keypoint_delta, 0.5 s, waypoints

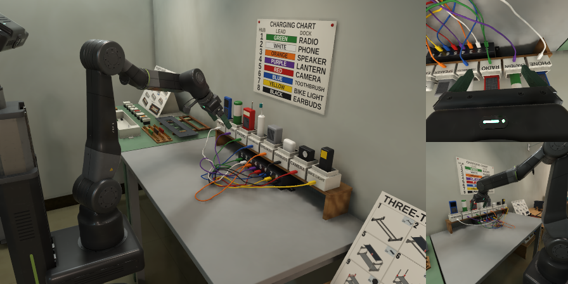R 40 416 1333, 51 82 27, -47 -1 88, 110. Base. Camera 610, 0 36 93, 100 -1 0

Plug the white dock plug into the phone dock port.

R523465385500502494495504502 B500500500
